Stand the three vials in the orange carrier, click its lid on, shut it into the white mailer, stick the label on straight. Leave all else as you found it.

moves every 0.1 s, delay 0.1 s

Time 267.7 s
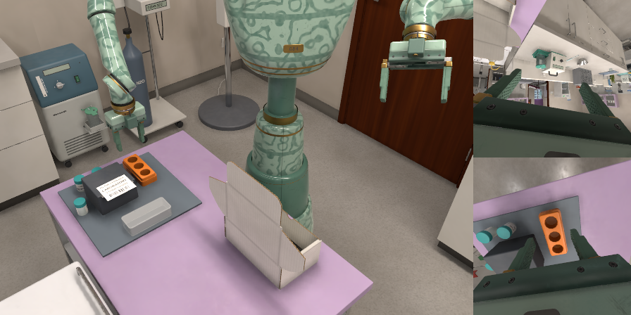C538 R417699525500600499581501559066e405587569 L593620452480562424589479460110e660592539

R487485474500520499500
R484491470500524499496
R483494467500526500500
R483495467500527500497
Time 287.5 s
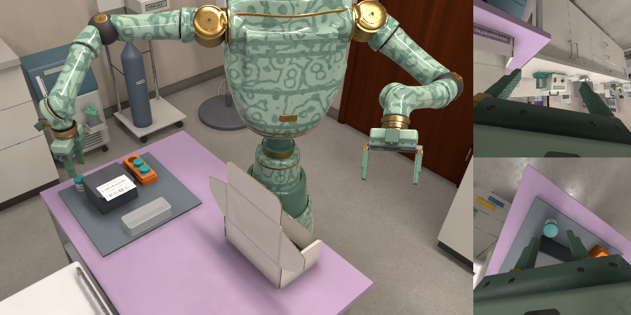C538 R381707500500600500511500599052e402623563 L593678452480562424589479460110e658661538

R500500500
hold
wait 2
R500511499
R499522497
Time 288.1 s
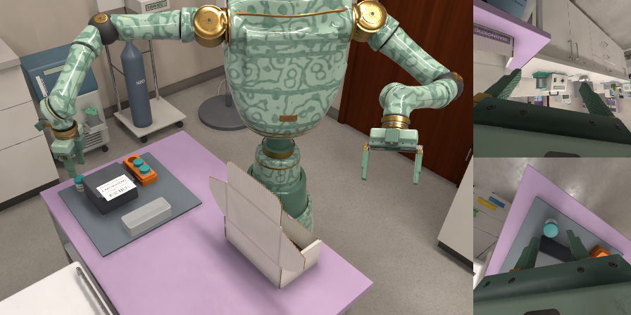C538 R381707500500600500511500599052e402624562 L593678452480562424589479460110e658661538

R499526498
R499524499
R500514500
hold
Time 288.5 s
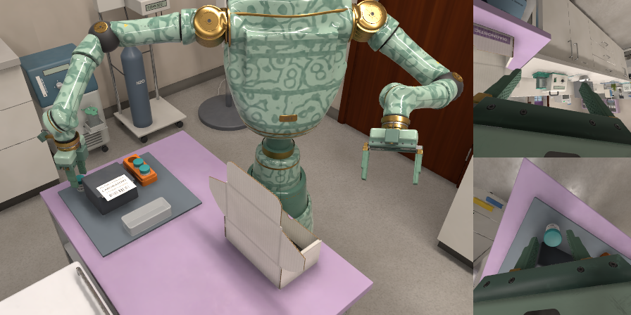C538 R381718499500600500511500599052e403628559 L593678452480562424589479460110e658661538

hold
R500499501500500500474
hold
hold
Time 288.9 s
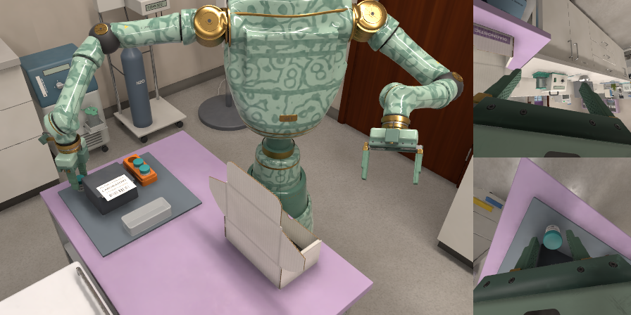C538 R381718499500600500511500599032e403628559 L593678452480562424589479460110e658661538

R500500500
hold
R500500500500500500494
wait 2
R500488500
R501475501
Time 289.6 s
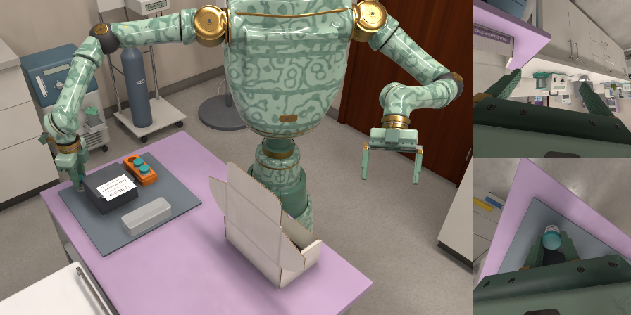C538 R381718499500600500511500599031e403628559 L593678452480562424589479460110e658661538

R506465505500502500500
R514463511500504500500
R528473523500509500500
R541487533500513500500
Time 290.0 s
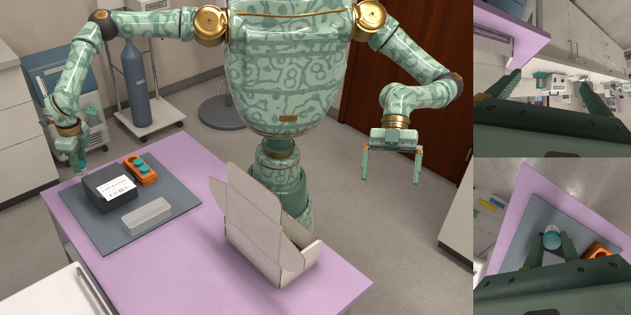C538 R385704502499600500515500599031e402620565 L593678452480562424589479460110e658661538

R547496538500515499500e504472529
R548500539500515498500
R548501538500514498500
R543503534500513499500
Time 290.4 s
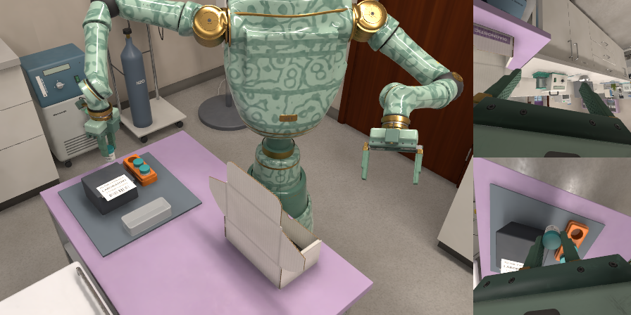C538 R405702518499600500536501593031e404608577 L593678452480562424589479460110e658661538

R529511523500509499500
R515517512500504499500
R505514505
hold
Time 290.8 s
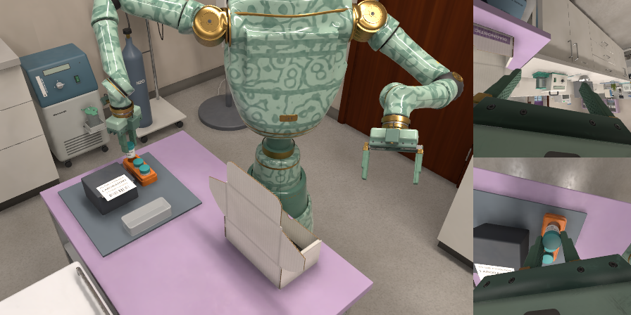C538 R416707526500600499546501589031e406603580 L593678452480562424589479460110e658661538

hold
R501499500500501500500
hold
hold
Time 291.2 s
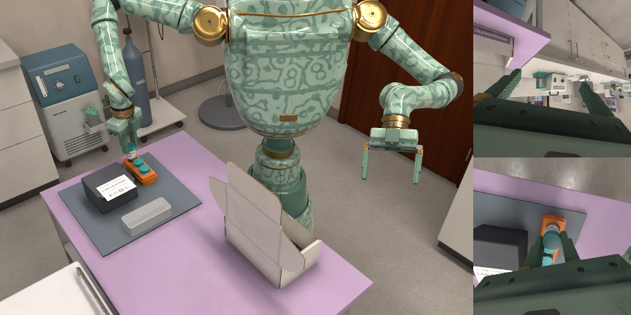C538 R416707526500600500547500588031e405604579 L593678452480562424589479460110e658661538

R500505501
R501511502
R501515501
R501515500
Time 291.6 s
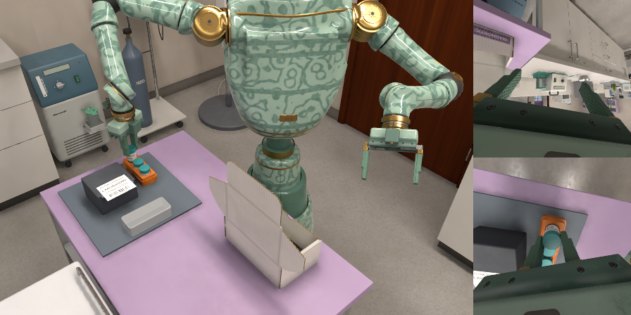C538 R416712526500600500547500588031e405606577 L593678452480562424589479460110e658661538

R500514500
R500513501500499500515
R500508501
hold
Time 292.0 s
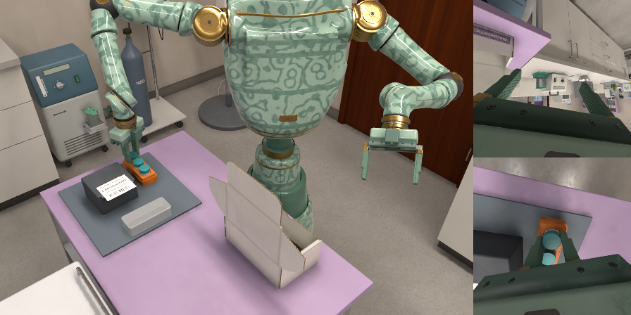C538 R416717526500600500546500589046e404609575 L593678452480562424589479460110e658661538

hold
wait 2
R500488500
R501476499e503489512
R503468493500496501500e503490512
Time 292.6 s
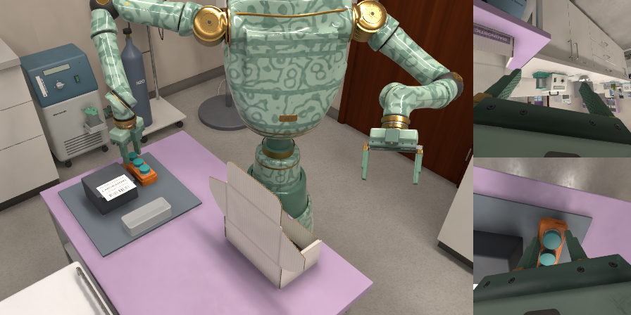C538 R416714526500600500546500589046e404607577 L593678452480562424589479460110e658661538

R506468485500491500506
R510479475501486500500
R513491465501481500504
R515498458500477500500
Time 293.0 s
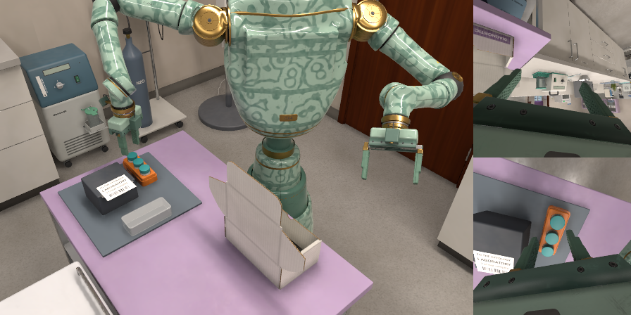C538 R419703518500600500531500595057e404609575 L593678452480562424589479460110e658661538

R516500456500476500505
R517500455500475500500
R517500454500475500505
R516500455500475500500
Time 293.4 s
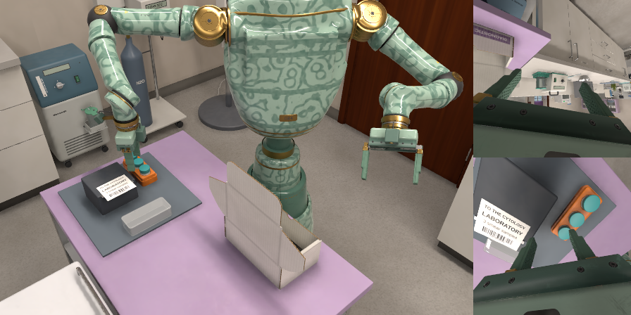C538 R426703499500600500495500600067e403624560 L593678452480562424589479460110e658661538

R517500455500475501505
R517499455499475501500
R517500456499475500503e517526461
R515503460499478500500
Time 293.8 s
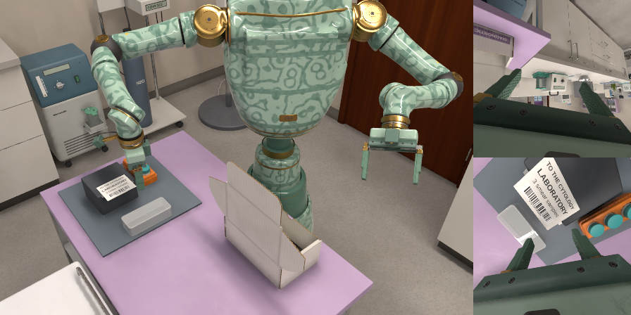C538 R432703479500600501458500591075e408638544 L593678452480562424589479460110e658661538

R512506466499482501500
R507514478499488501500
R504520489499493501500
R501515496
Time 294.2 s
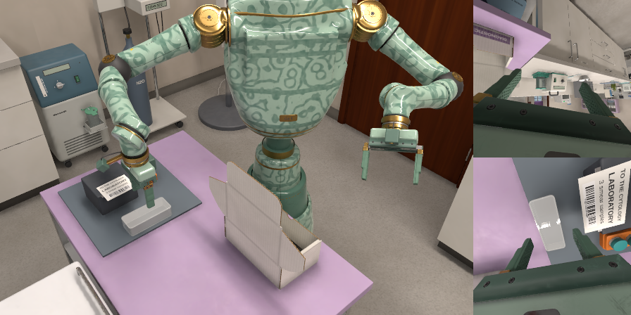C538 R437707466500600501438500579075e414645534 L593678452480562424589479460110e658661538

hold
hold
R499500501500500500500
hold
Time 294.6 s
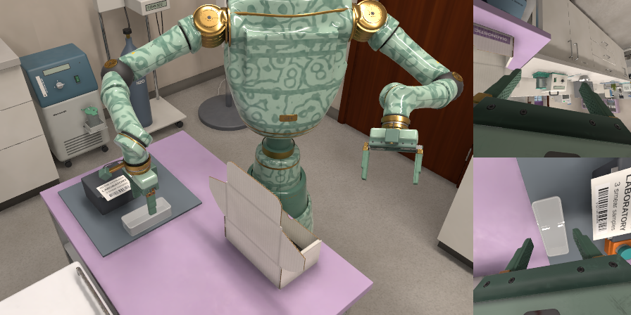C538 R437710466500600500437500578075e414646534 L593678452480562424589479460110e658661538

hold
R501507501500501500500
R502516501
R502522501
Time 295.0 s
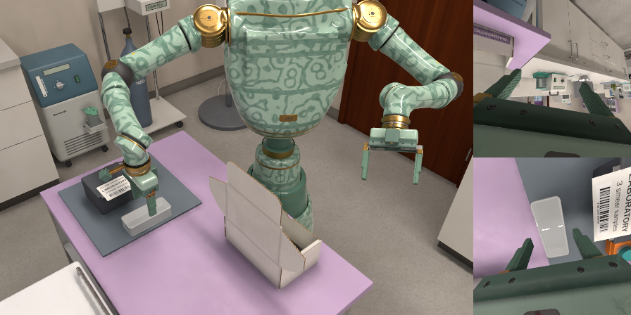C538 R437712466500600500438500578075e414646534 L593678452480562424589479460110e658661538

R501523501
R500521500
R500518500
R501511501
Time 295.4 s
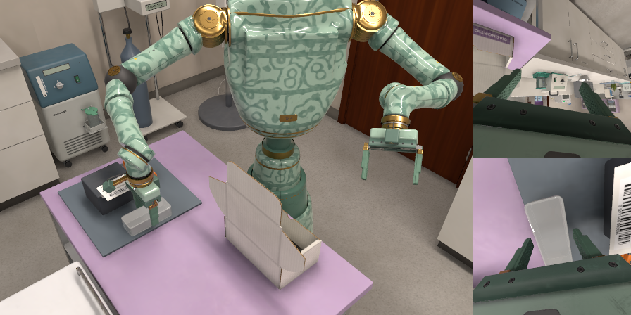C538 R437722466500600500438500578075e417651533 L593678452480562424589479460110e658661538

hold
hold
R499499500500501500469
hold
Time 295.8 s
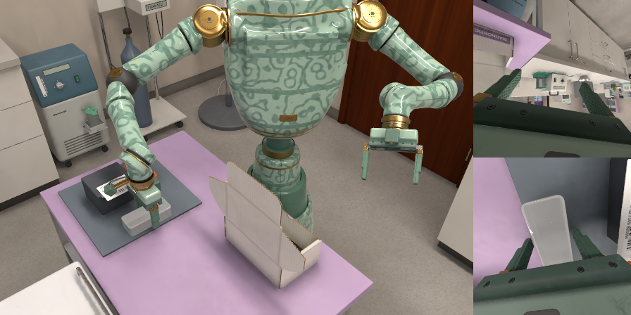C538 R437724466500600500438500579060e417652533 L593678452480562424589479460110e658661538

hold
hold
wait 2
R500487500
R500475501
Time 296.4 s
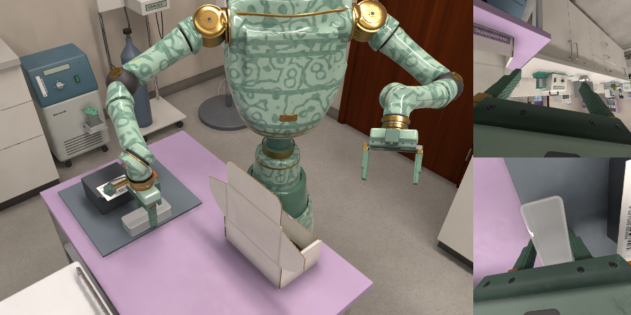C538 R437723466500600501438499579055e416651534 L593678452480562424589479460110e658661538

R500465501
R501461502500501499500
R499462506500505499500
R496468512500510500500
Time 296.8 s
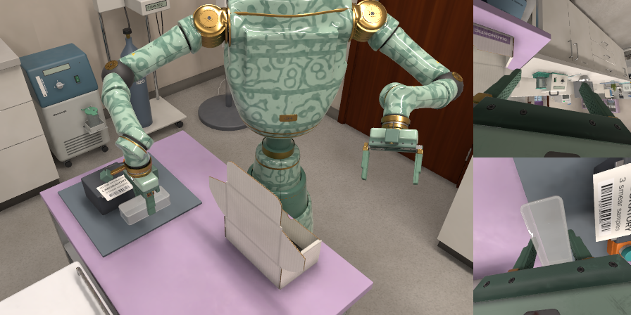C538 R437708467500600500439500580055e413644536 L593678452480562424589479460110e658661538

R494479518500515500500
R493490523501519499500
R492497526501523499500
R491500528500525500500
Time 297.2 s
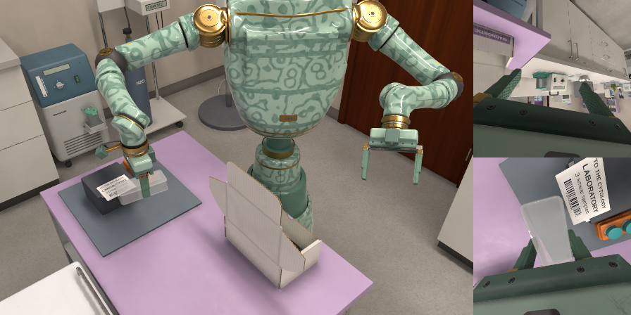C538 R435701475500600500460500592055e408638544 L593678452480562424589479460110e658661538

R491500529500525500500
R491500530500525499500
R491500530500526499500
R491500530500526499500
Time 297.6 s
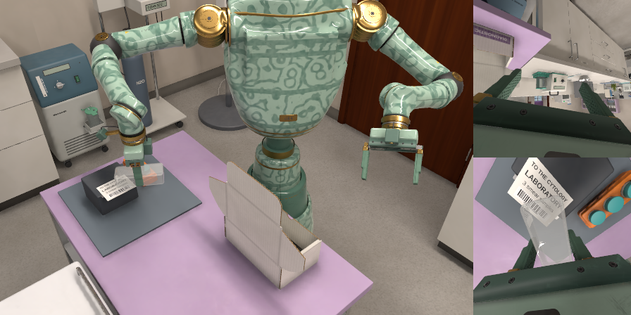C538 R431701487500600499498501600055e404629555 L593678452480562424589479460110e658661538

R491499530501525500500
R491499529501525500500
R491500529500525500500
R491500529500525499500
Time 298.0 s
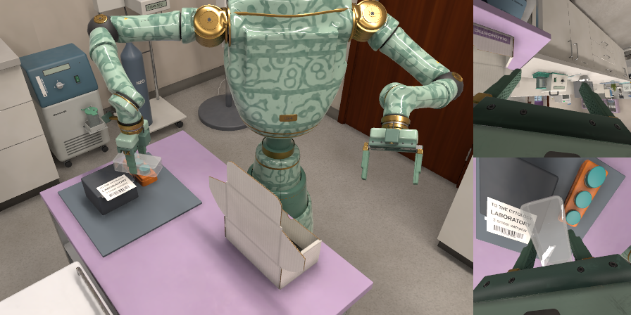C538 R428701500500600500536500593055e402619565 L593678452480562424589479460110e658661538

R491500530500525499500
R491500529500525500500
R492502527500523500500
R493505523500519499500e503489514
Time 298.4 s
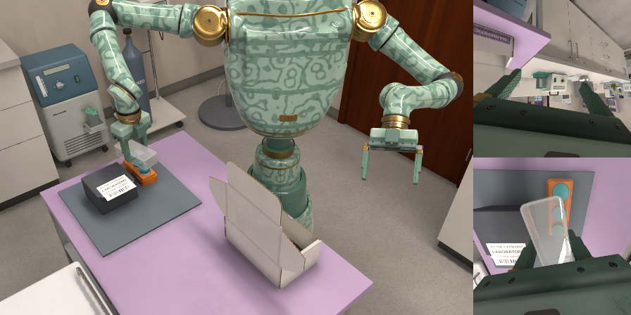C538 R424701513500600499568501573055e404609574 L593678452480562424589479460110e658661538

R495514515501512499500
R497520506500505500500
R500515501
R501505500500500500500
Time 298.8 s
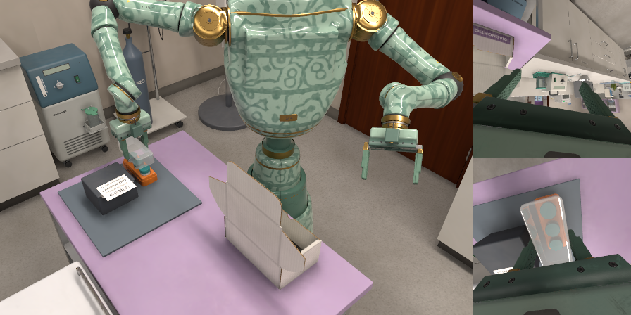C538 R422706518501600500578500562055e404610574 L593678452480562424589479460110e658661538

hold
hold
hold
hold
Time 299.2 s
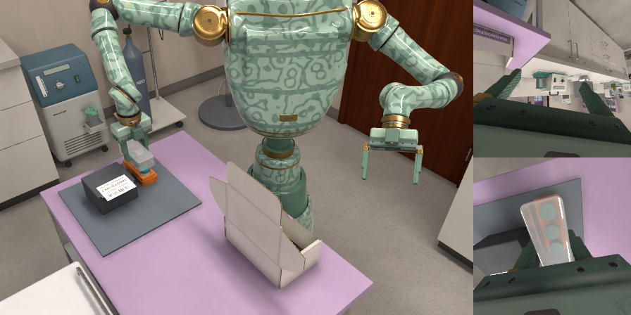C538 R423708518501600500578500562055e403610574 L593678452480562424589479460110e658661538

R501506500
R501513501
R500517501
R500516500
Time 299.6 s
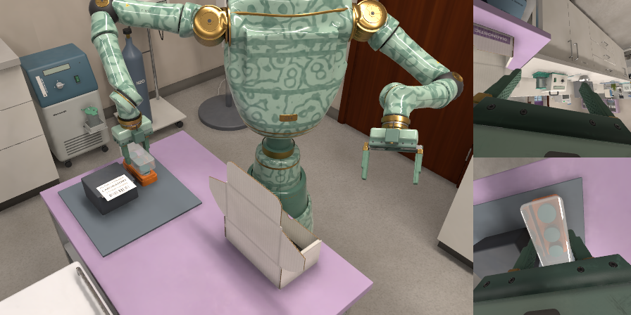C538 R423713518501600500578499562055e403613572 L593678452480562424589479460110e658661538

R500515500
R501513501
R501511500
R500510500
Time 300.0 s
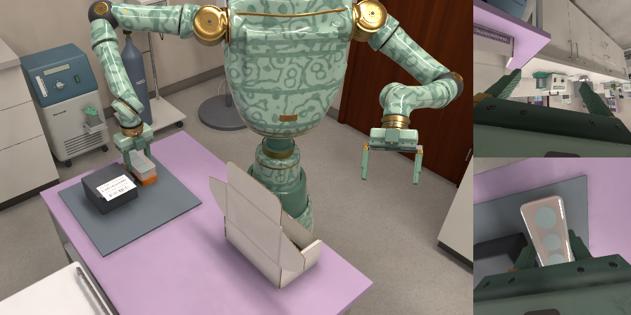C538 R423718518500600500578500562055e403615570 L593678452480562424589479460110e658661538

R500511500
R500514500
hold
R500514500
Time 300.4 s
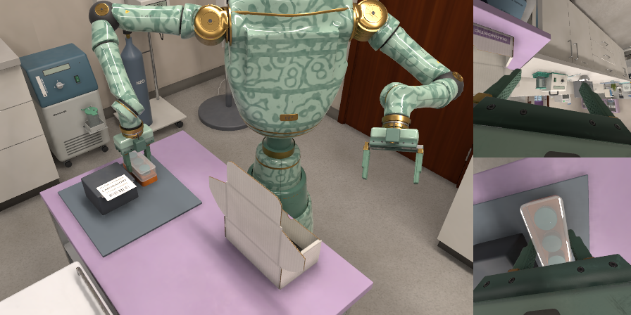C538 R423718518500600500578500562055e402616569 L593678453480562424589479460110e658661538

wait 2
R500506500
R500498500
R500488500
R500478500
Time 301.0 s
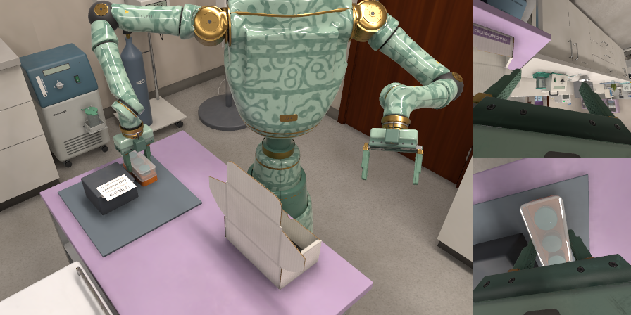C538 R423718518501600500578499562055e403615570 L593678452480562424589479460110e658661538

R501474501
R501476501
R500486500
hold
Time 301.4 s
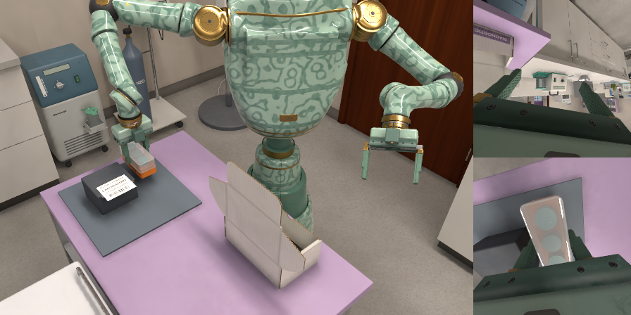C538 R423708518500600500578500562055e404610573 L593678452480562424589479460110e658661538

R500499500
hold
R500496500
R500485500e501496508
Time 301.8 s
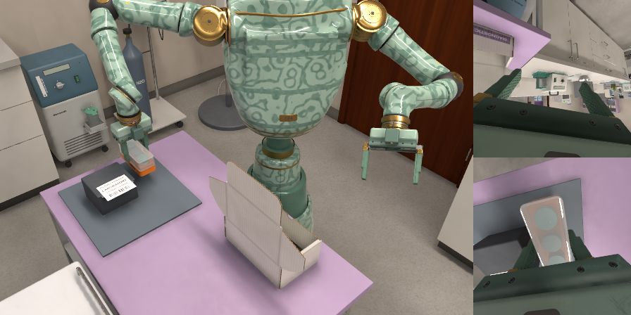C538 R423708518501600500578500562055e404609574 L593678452480562424589479460110e658661538

R502473500
R513464496
R527463490
R543475482
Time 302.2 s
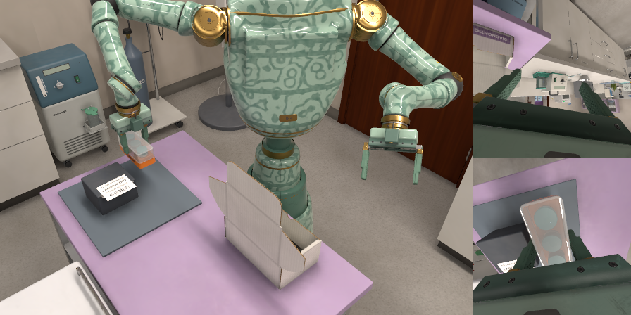C538 R426696517500600500578500562055e404606576 L593678452480562424589479460110e658661538

R556491476
R562499474
R562500473
R563499474499501499500e517569440
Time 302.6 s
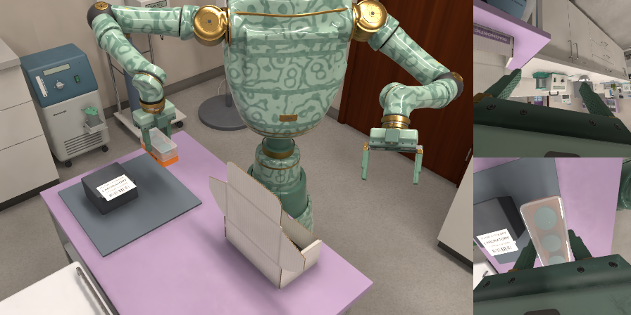C538 R450691506500600501578500563055e403627557 L593678452480562424589479460110e658661538

R562499474e527557438
R561499472e537543436
R560499470
R558499467
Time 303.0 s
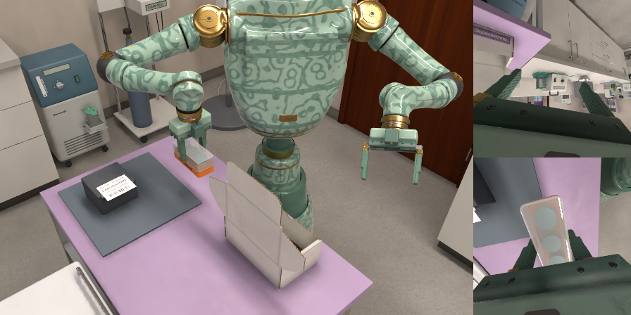C538 R475691494500600500579500562055e418647529 L593678452480562424589479460110e658661538

R555499464
R552499459
R548499456499500500500
R544499454e553505469
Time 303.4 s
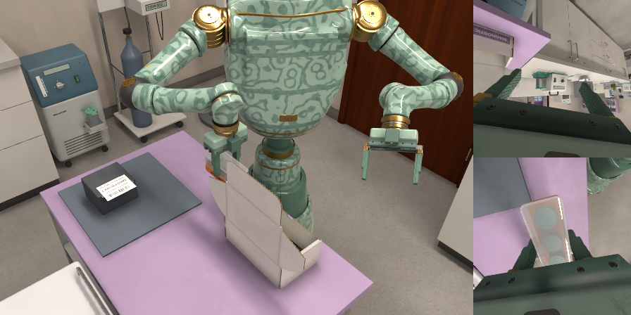C538 R498691476500600501578500562055e439650509 L593678452480562424589479460110e658661538

R539498456e551505476
R531499464
R522499474
R511500486
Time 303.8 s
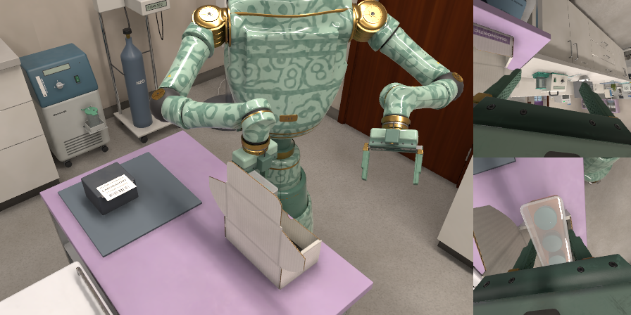C538 R514691459500600501578500562055e458651500 L593678452480562424589479460110e658661538

hold
hold
hold
hold
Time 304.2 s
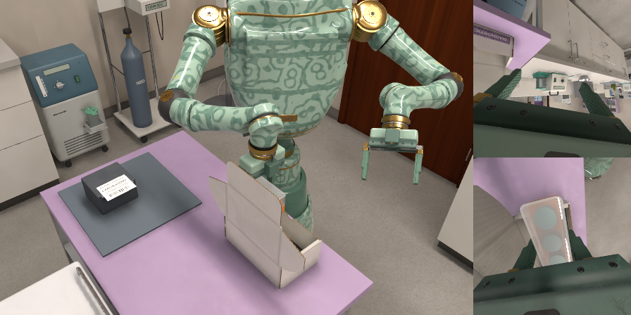C538 R516691457500600500578500562055e459651500 L593678452480562424589479460110e658661538

hold
R504501491 L500500497502508500489
R509502481 L501501493504517501474
R514504474 L502501490505522502500
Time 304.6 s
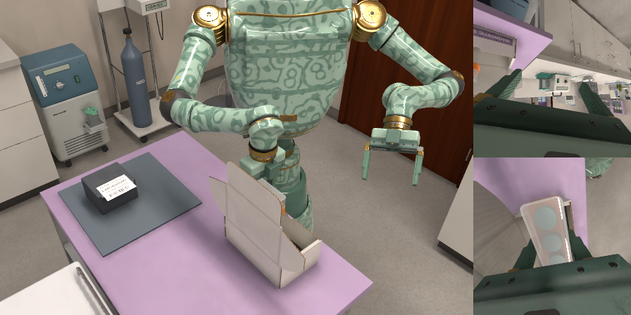C538 R517692453500600500578500562055e463651498 L593678451471564429584481449083e660658538

R515508471500501500500 L503500490505524502486
R512517475 L503499490505526502500
R509525482 L503499490505526502486
R505533491 L502499491505526502500
